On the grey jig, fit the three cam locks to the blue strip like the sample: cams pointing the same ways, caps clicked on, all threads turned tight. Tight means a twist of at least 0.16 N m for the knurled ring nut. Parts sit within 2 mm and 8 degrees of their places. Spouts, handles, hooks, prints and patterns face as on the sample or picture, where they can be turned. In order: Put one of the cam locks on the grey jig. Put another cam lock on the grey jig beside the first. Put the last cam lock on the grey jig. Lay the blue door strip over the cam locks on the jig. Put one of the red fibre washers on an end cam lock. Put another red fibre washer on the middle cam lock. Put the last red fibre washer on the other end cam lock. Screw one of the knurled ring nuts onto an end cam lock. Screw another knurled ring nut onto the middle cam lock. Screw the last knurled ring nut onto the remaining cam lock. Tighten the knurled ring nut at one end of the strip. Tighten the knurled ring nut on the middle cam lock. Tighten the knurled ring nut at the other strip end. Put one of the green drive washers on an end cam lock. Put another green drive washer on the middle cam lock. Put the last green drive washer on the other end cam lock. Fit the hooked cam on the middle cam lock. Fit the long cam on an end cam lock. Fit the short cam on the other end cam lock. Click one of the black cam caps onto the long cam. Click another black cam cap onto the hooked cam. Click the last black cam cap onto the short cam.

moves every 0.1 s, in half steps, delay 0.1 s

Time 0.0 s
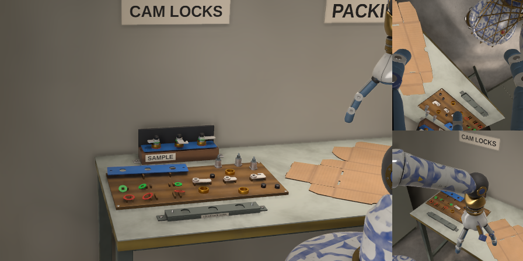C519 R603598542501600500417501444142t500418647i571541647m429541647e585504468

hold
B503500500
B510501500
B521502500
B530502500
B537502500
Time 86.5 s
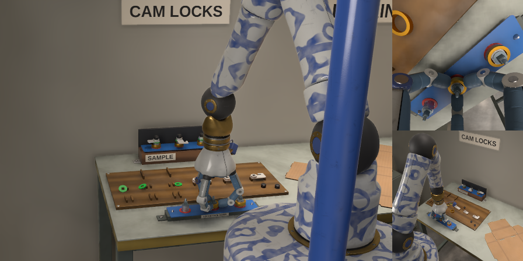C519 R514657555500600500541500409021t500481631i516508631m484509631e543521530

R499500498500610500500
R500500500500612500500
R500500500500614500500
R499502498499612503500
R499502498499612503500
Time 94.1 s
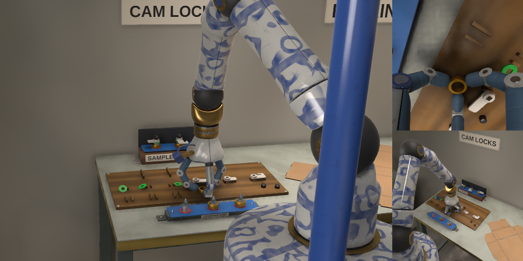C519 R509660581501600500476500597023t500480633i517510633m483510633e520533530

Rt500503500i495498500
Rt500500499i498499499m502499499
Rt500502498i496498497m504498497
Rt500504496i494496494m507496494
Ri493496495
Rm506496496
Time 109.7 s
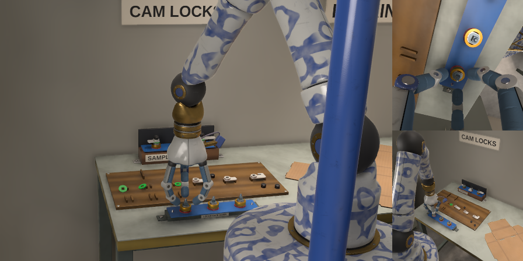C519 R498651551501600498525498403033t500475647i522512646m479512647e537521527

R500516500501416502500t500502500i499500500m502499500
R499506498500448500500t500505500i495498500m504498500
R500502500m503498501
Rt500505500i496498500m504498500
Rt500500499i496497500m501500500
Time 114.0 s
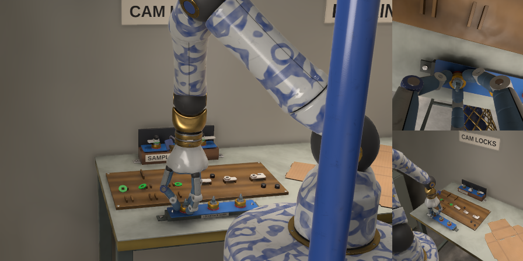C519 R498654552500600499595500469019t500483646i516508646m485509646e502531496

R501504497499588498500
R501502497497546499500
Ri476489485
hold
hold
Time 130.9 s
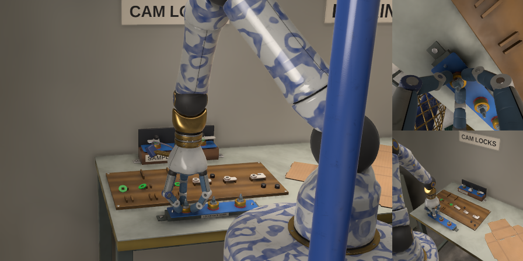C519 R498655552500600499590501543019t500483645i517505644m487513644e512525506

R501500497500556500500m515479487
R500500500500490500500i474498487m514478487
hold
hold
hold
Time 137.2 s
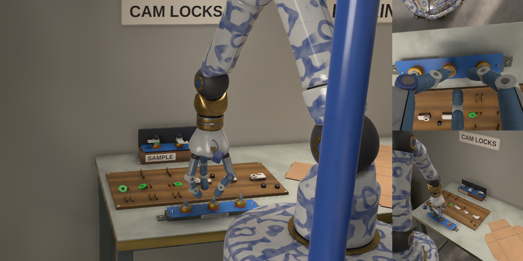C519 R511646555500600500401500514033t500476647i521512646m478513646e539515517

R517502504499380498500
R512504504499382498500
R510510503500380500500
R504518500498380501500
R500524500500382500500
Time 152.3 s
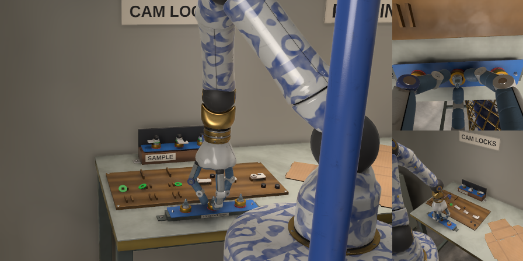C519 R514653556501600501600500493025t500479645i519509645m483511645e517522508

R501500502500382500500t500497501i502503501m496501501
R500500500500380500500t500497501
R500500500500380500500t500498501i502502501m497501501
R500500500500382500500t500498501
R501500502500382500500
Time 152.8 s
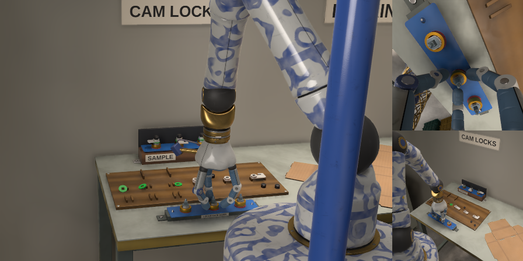C519 R514653556501600500552499586032t500476646i521512646m479512646e525519514

R500498500498380501500
R500498500498380501500
R500500500500382500500
R500500500500380500500
R500500500500380500500
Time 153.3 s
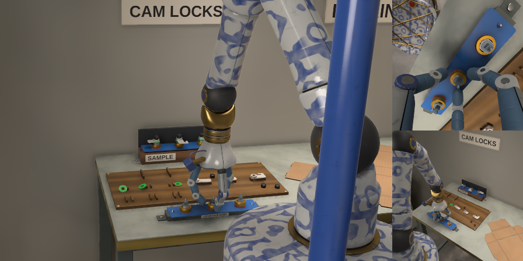C519 R514653555500600500447500585033t500475647i521512646m479512646e533518520

R500500500500382500500
R500500500500382500500
R500500500500382500500
R500500500500380500500
R500500500500382500500
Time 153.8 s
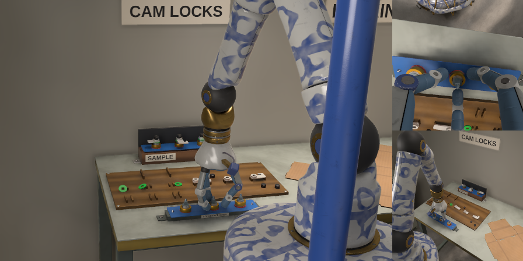C519 R514653555500600500400500492033t500475647i521512646m479512646e541518525

R500500500500380500500
R502500499500380500500
R502500499500380500500
R500500500500382500500
R500500500500382500500t500501500
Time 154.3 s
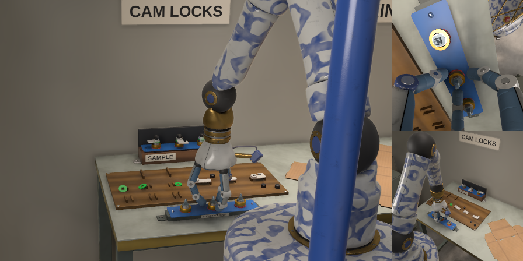C519 R514653555500600499462499407033t500475647i521512646m479512646e549520531

R500504500500380500500t500503499i497499499m502499499e524512523
R500512500500380500500t500509497i489494496m510494496
R500512500500410500500t500505500i496498500m503498500
R500506500500458500500i498499501
Rt500501500i499499500m501499500
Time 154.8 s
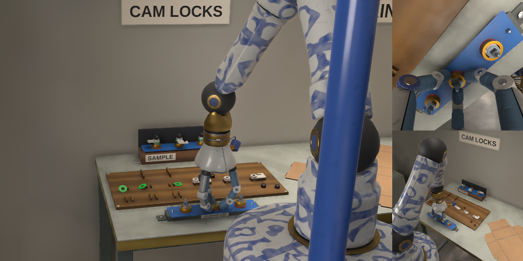C519 R514655555499600499553500415023t500481646i516510645m483510645e555523536

Rt500508496i489492494m512493494
Rt500515492i480487487m520488488
Rt500517491i478487486m521488487
hold
hold
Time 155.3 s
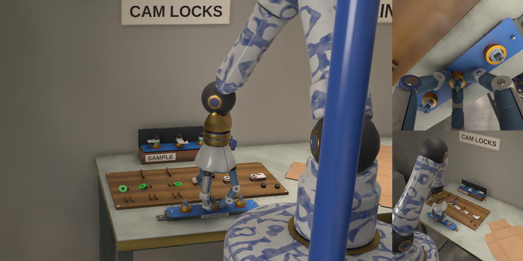C519 R514655555499600499554500416019t500482645i515509645m485509644e555523536

R502502499500512500500m519489489
R502502499500548500500
R499502498498584501500
R499502498498604501500
R499500498498608501500
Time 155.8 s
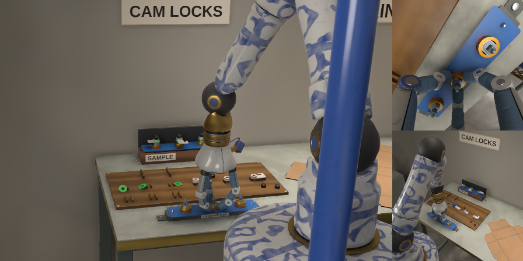C519 R514655555499600499517499401019t500482645i515508645m485509644e551521534

R499500498499608498500
R500500500499606498500
R499500498500608500500
R499500498498608501500
R499500498498604501500
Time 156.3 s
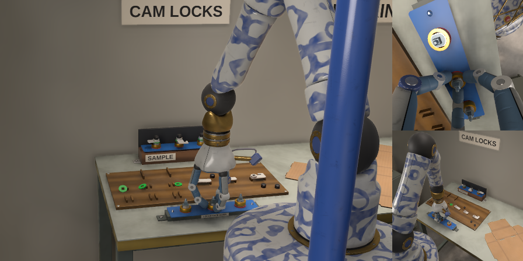C519 R514655555499600499422499437019t500482645i515508645m485509645e544520529

R499500498498606501500
R499500498500604500500
R499500498497604499500
R499500498498606501500
R499500498498606501500
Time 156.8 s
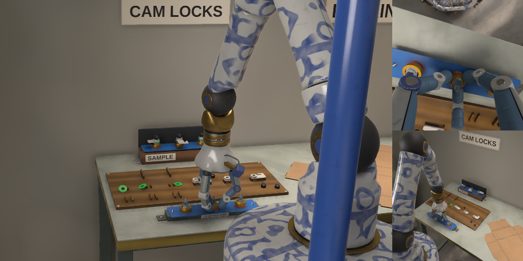C519 R514655555499600499404500528019t500482645i515509645m485509645e537519524

R499500498500606500500
R498500496497604499500
R498500496497604499500
R499500498498604501500m518487488
R499500498498606501500
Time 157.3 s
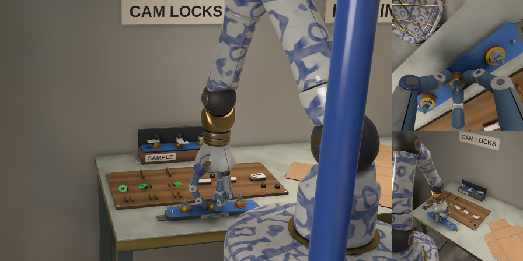C519 R514655556500600499467501594019t500482645i515509645m485510645e531519520

R499500498497602499500
R498500496497590499500
R499500498500578500500
R499500498500574500500
R499500498497572499500
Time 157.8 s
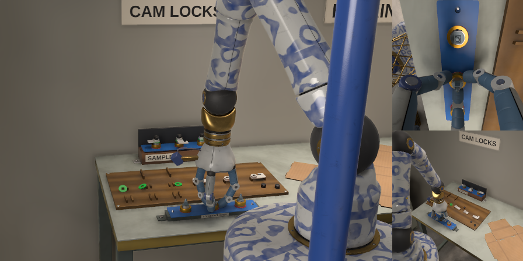C519 R514655556499600499539501592019t500482645i515509645m485510645e525520516

R499500498497570499500
R498500496500572500500
R499502498500572500500
R499500498497570499500
R499500498497570499500i478490486m516486489
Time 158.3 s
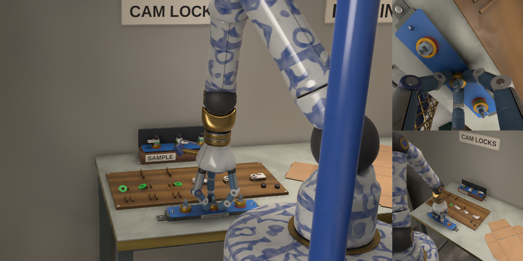C519 R514655556499600499586501550019t500482645i516507645m486510645e521522513

R499502498497572499500
R501502497499570498500
R499500498499566498500i476492486m515484489
R499502498500552500500
R500500500500484500500t501515492i475494486m513483490
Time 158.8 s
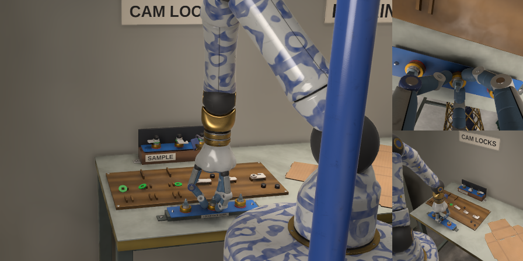C519 R514655556500600499600500491019t500482645i517505644m487512644e516524510

hold
hold
hold
hold
R499500498500516500500t501519490i473489482m519482485
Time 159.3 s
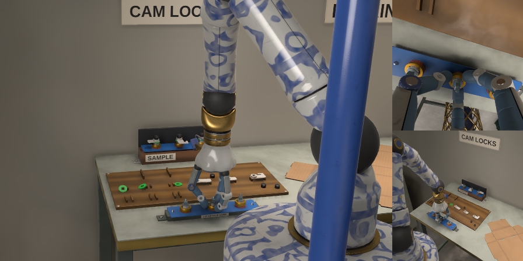C519 R514655556500600499600500502019t500482645i515508644m485510645e517523511

R499500498500530500500t501524485i467485474m526479478
R499500498500536500500t501525484i466485473m527478477
R500500500500536500500t501525484m526477477
R499500498500532500500t501525485i465486473
R499500498500530500500t501524485
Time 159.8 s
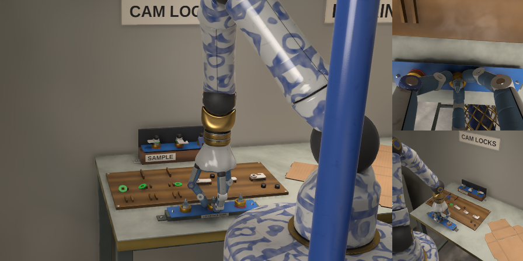C519 R514655556500600500596500472018t500483644i516507644m486511644e515524509

R501500497499528498500t501524485i464487473
R502500499499524498500t501524485m525476478
R500500500500518500500
R500500500498512501500
R500500500498510501500t501525485i463488472m524475477
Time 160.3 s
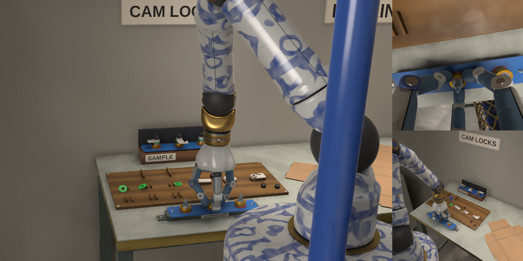C519 R514655556500600499591500458019t500483644i516506644m487511644e513525508

R501500497500508500500
R501500497500508500500t501524485i463489473
R499500498500508500500t501525485m524474478
R499500498500508500500t501525485i463490473
R501500497500508500500t501525485
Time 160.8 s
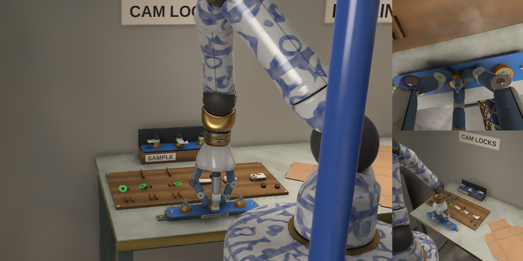C519 R514655556499600500588500453018t500483644i516507644m487511644e513525508

R502500499499508498500t501525485i463490472m523474477
R499500498499508498500t501525485m523473477
R499500498500508500500t501525485i463490472
R500500500500498500500t501524485
Rt501524485
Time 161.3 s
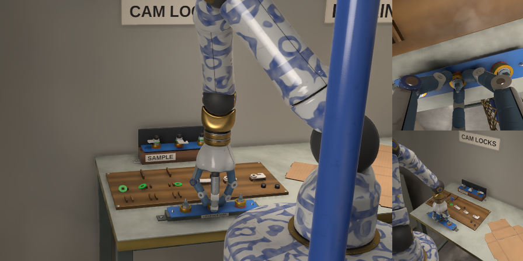C519 R514655556500600499587500451018t500483644i515508644m486510644e512525508

Rt502524485
Rt502524485i463489472
Rt502524485
Rt501514493i477493487m516484489
Rt500501499i497499499m502498499
Rt500499500i501500500m499500500
Rt500499500i501501500m499500500
R500494500500480500500i499501500
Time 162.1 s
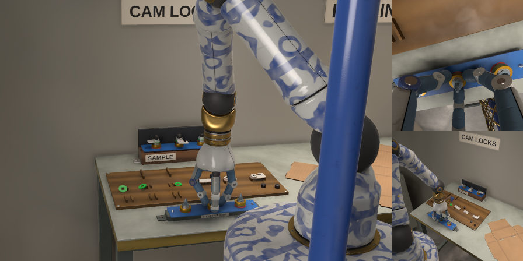C519 R514655556500600499587500451023t500481645i518508645m485512645e512525508

R500480500502434499500i499501500m499499500
R500468500504398500500t500500499i499501499
R502462499503384501500t500499500i501501500m498501500
R503464501500382500500t500497501i503502501m497501501
R503474503500382500500t500496502i504503502m496501501
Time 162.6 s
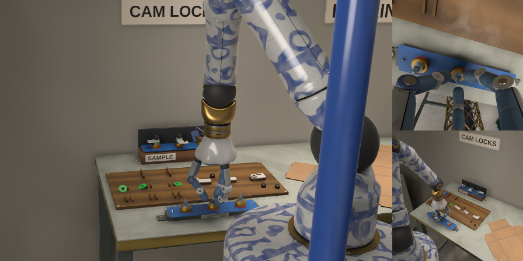C519 R514647556500600500594500533025t500480644i518510645m483511645e523518507

R508486503500384500500t500496502m496501501
R512494504500384500500
R517498504500384500500t500498501
R522500506500382500500
R525500507500384500500
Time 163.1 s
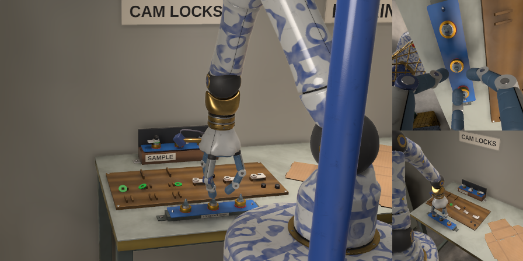C519 R517645557500600500527500596032t500476647i521512646m479512646e533515512

R526500507500382500500
R526500507500382500500
R526500507500384500500
R526500507500384500500
R526500507500382500500
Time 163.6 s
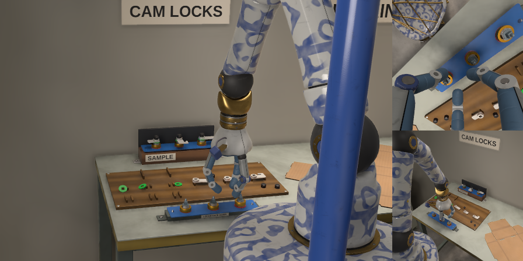C519 R524646558500600500428500569033t500475647i521512646m479512646e543513517

R525500507502384499500
R520500507502384499500
R517502504500382500500
R512506502499382498500
R507512501499384498500
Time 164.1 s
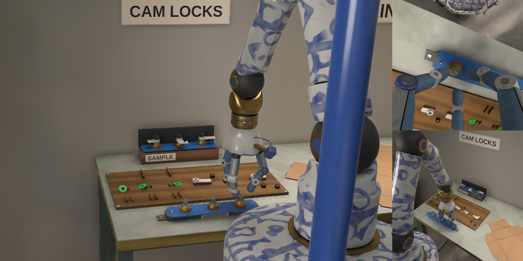C519 R530646560500600499409499458033t500475647i521512646m479512646e552514522

R503520501500384500500
R500526500500384500500
R499526498500384500500
R500524500500384500500t500502499i499500500m501500500
R500518500501382502500t500508497i492495497m508495497
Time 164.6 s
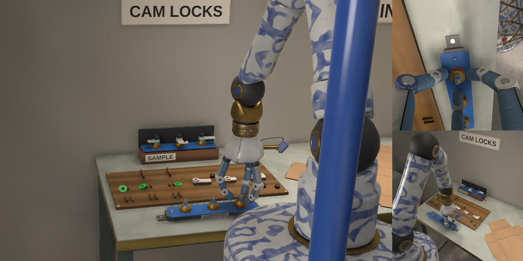C519 R530652560500600499483499402033t500475647i521512646m479512646e558518530

R500512500501404502500t500505500i497498501m503498501
R500504500500450500500i497498501m502498501
R500500500t500499500i500500501m501500500
Rt500507496i489494494m511494494
Rt500514492i481489487m519489488
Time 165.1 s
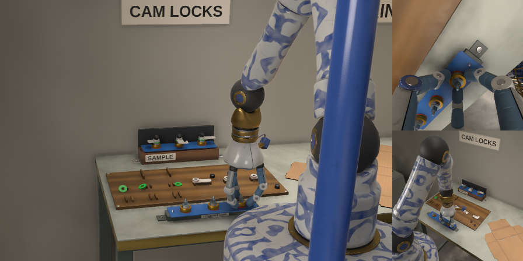C519 R530654560499600499537499407023t500480645i516509646m483510646e561520533

Rt500514493
Rt500513494i484491491m516491491
Rt500511496i486492493m515492493
hold
hold
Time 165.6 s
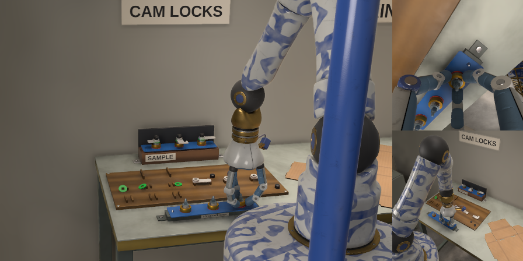C519 R530654560499600499536499407020t500481645i515509645m484509645e561520533

hold
R500500500500520500500
R500500500500564500500
R500500500500598500500
R500500500500610500500t500514494i484491491m517490490
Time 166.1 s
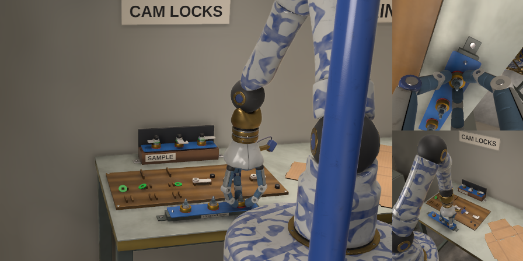C519 R530654560499600499486499401020t500481645i515509645m484509645e558519532

R500500500500612500500t500516492i481489488m519489488
R499500498500610500500t500517491i479488487m522487486
R499500498500612500500
R500500500498612501500
R500502500498610501500
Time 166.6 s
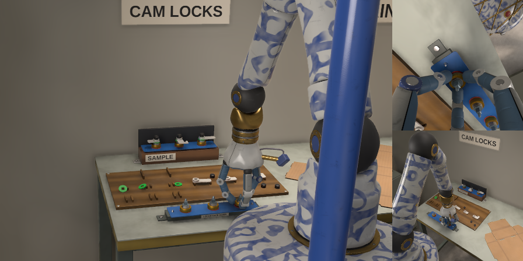C519 R530654560499600499413499451019t500482645i515509645m484509645e550518528

R500502500498612501500
R499500498499612498500
R499502498499610498500
R499502498498610501500
R499500498498612501500
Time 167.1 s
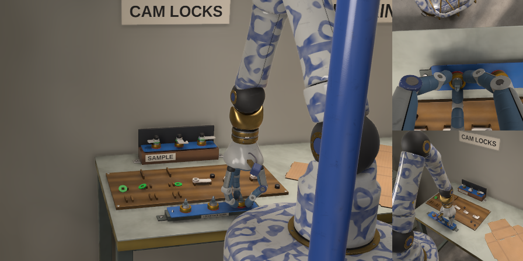C519 R530654560499600500413500549019t500482645i514509645m484509645e543518525

R499502498498612501500
R499502498497612499500
R499500498497612499500
R499500498497610499500
R499502498500612500500
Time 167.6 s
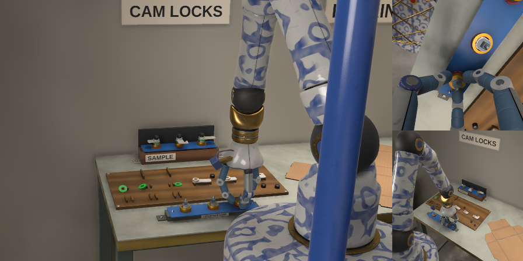C519 R530654560500600499497501600019t500482645i514509645m484509645e535519522

R498502496500610500500
R499502498497612499500
R499502498496610500500
R498502496497612499500
R500502496497612499500
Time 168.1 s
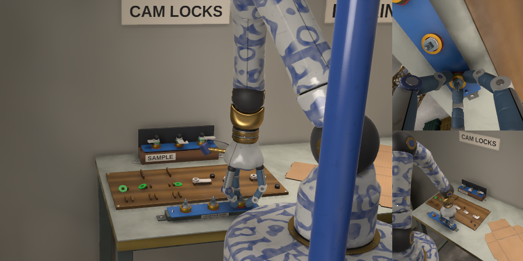C519 R530654560499600499584501554019t500483645i515509645m485509645e527521519

R500502496497612499500
R501502497497610499500
R498502496497612499500
R498502496497612499500
R499502498497610499500
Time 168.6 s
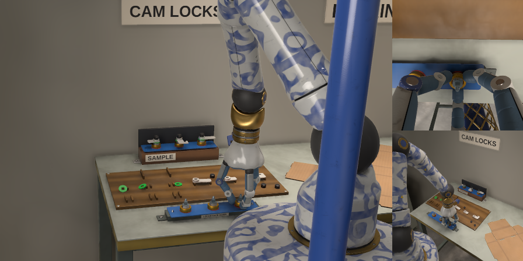C519 R530654560499600500585501447019t500482645i515509645m485509645e518524515

R499502498497612497500
R499502498497592499500
R499502498499548498500
R501502497500512500500
hold
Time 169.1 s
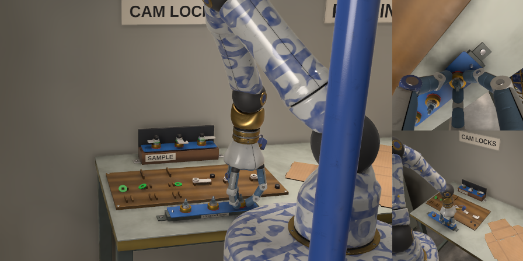C519 R530654560499600500547500412019t500482645i515509645m485509645e513527512

hold
R500500500500500500500t500509496i488493494m512492493
Rt500501500i499499500m501499500
R500496500499476498500t500499500i501500500m499500500
R499492498499430498500t500499500i501501500m499501500
R499490498501394497500t500498499i501501499m499501499
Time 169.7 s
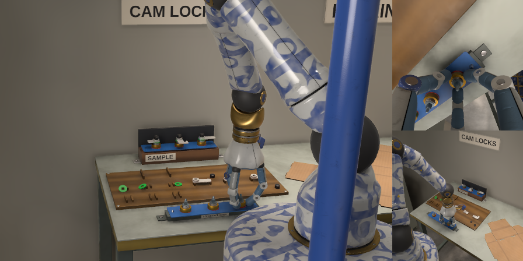C519 R530653560500600499566499425023t500480646i517510646m483510646e514526512

R500492500502382499500i501501499
R500496500500380500500m499501500
R500500500501380502500i502501500m498501500
R500500500501380502500t500498501i503501501m497501501
R502498499500380500500t500497501i503501501m497501501
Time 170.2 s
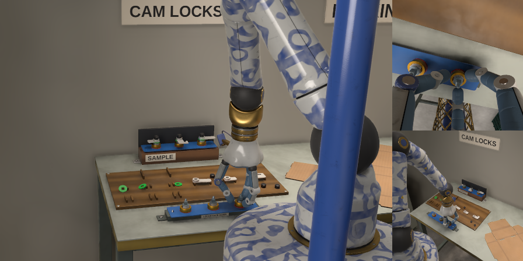C519 R530653560501600500594499534028t500478645i519511646m481511645e525520516

R501498502500382500500i502501501m497501501
R500500500498380501500t500498501m498501501
R500500500498380501500
R500500500498380501500
R500500500501380502500i501501500
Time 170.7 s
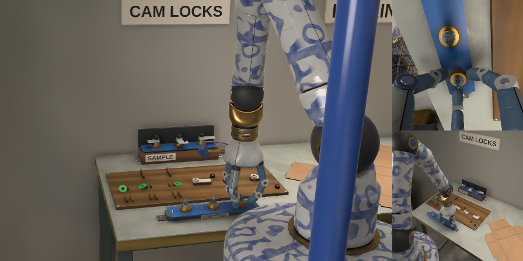C519 R530653560501600499512501599033t500475646i521512646m479512646e534518520

R500500500501380502500
R502498499498380501500
R500498500498380501500
R500500500500380500500
R500500500500380500500
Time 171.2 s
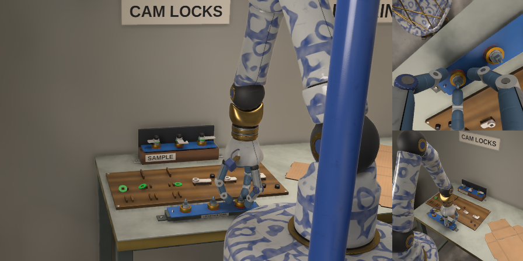C519 R530653560501600499417501555033t500475646i522513646m479512646e543517524

R500500500498382501500
R501500502499380503500
R500500500501380502500
R502500499500382500500
R501500497500380500500
